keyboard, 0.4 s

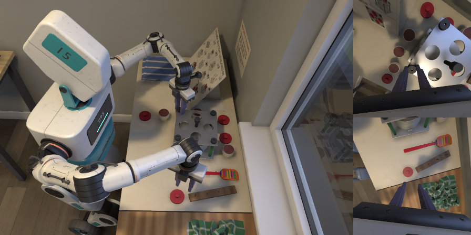R 76 979 445, 0 100 0, 91 0 -42, 40. L 65 1020 859, 0 100 0, 62 0 -78, 28. Base. Camera 1172, 4 78 62, 100 -5 0

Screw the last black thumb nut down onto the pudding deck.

L> s1 e48 x28
